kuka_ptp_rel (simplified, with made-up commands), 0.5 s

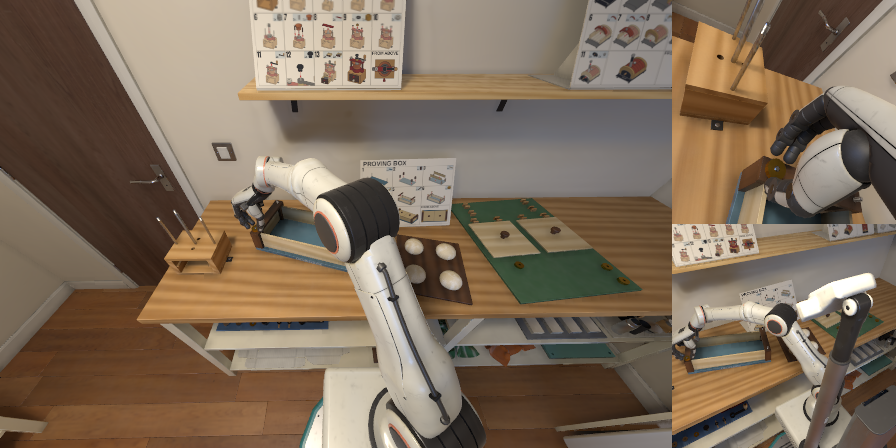R joints -33 35 77 16 44 -57, 636 470 1016, 0 -1 -100, 48 88 -1, 30, tips 21 41 176, 34 92 178, 9 92 178, -14 57 94, -31 56 84. Torso joints 544. Base. Head 0 44. Camera 24 158 1615, 72 0 -70, 0 -100 0

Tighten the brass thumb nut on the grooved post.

PTP_REL {A1 3.51, A2 13.84, A3 -22.50, A4 -2.76, A5 33.40, A6 -41.88}
GRIP(29.5)
